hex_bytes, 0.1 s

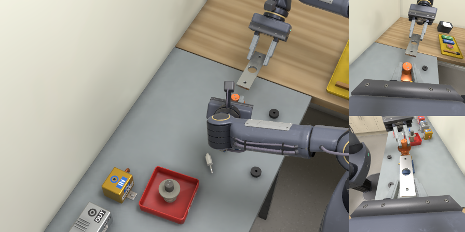R 207 1133 1016, -36 64 -68, -88 -1 47, 40. L 130 1127 865, 23 52 82, 96 0 -27, 23. Camera 1291, -3 81 58, 100 3 0

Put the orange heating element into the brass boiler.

800800800800800800FFF7E180080F800800800FFF
